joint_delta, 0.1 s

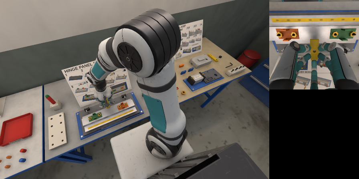R joints -25 15 127 0 37 -11, 429 177 131, 0 1 -100, 81 59 0, 33, tips 0 -28 146, 28 -7 145, 12 14 146, -16 22 145, -17 -5 146. Torso joints 733. Base. Head -23 55. Camera 6 157 818, 52 -23 -82, -40 -92 0

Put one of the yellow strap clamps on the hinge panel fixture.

R499501497496505505485t500507497i491494497m487495494r506493496l508508495 B527547502
